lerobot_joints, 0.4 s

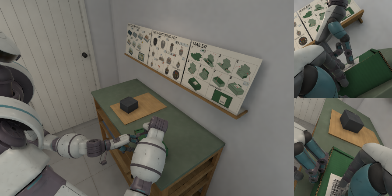R joints 43 33 -30 109 63 -79 -31, 620 -104 90, 1 0 -100, 35 94 1, 0, tips 22 44 154, 23 76 156, 9 54 93. L joints 15 18 -49 120 128 52 -119, 539 -65 44, 65 -9 -76, -75 10 -65, 21, tips 21 -38 154, 30 -78 155, 6 -79 155. Torso joints 517. Base. Camera 220 -685 866, 47 69 -55, 83 -56 -1
{"right_j1.pos": 43.5, "right_j2.pos": 33.0, "right_j3.pos": -29.5, "right_j4.pos": 108.6, "right_j5.pos": 62.6, "right_j6.pos": -79.1, "right_j7.pos": -30.6, "right_grip.pos": 0, "right_thumb_x.pos": 22.2, "right_thumb_y.pos": 44.1, "right_thumb_z.pos": 153.8, "right_index_x.pos": 23.4, "right_index_y.pos": 75.7, "right_index_z.pos": 156.2, "right_middle_x.pos": 8.7, "right_middle_y.pos": 54.3, "right_middle_z.pos": 92.9, "left_j1.pos": 14.9, "left_j2.pos": 17.7, "left_j3.pos": -48.8, "left_j4.pos": 119.6, "left_j5.pos": 128.2, "left_j6.pos": 52.0, "left_j7.pos": -118.8, "left_grip.pos": 17, "left_thumb_x.pos": 21.4, "left_thumb_y.pos": -37.6, "left_thumb_z.pos": 153.5, "left_index_x.pos": 30.1, "left_index_y.pos": -78.3, "left_index_z.pos": 154.8, "left_middle_x.pos": 5.9, "left_middle_y.pos": -78.8, "left_middle_z.pos": 154.7, "t1.pos": 516.7, "forward.pos": 0.0, "left.pos": 0.0, "turn_left.pos": 0.0}

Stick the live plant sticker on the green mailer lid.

{"right_j1.pos": 40.9, "right_j2.pos": 34.0, "right_j3.pos": -29.7, "right_j4.pos": 112.1, "right_j5.pos": 61.0, "right_j6.pos": -78.9, "right_j7.pos": -27.7, "right_grip.pos": 0, "right_thumb_x.pos": 21.7, "right_thumb_y.pos": 45.4, "right_thumb_z.pos": 153.7, "right_index_x.pos": 24.4, "right_index_y.pos": 72.3, "right_index_z.pos": 155.5, "right_middle_x.pos": 8.8, "right_middle_y.pos": 54.3, "right_middle_z.pos": 93.1, "left_j1.pos": 15.5, "left_j2.pos": 17.7, "left_j3.pos": -48.8, "left_j4.pos": 119.4, "left_j5.pos": 129.5, "left_j6.pos": 52.2, "left_j7.pos": -119.6, "left_grip.pos": 20, "left_thumb_x.pos": 21.2, "left_thumb_y.pos": -37.2, "left_thumb_z.pos": 153.6, "left_index_x.pos": 30.1, "left_index_y.pos": -78.7, "left_index_z.pos": 154.8, "left_middle_x.pos": 6.0, "left_middle_y.pos": -87.1, "left_middle_z.pos": 156.9, "t1.pos": 516.4, "forward.pos": -0.1, "left.pos": -0.1, "turn_left.pos": 0.0}
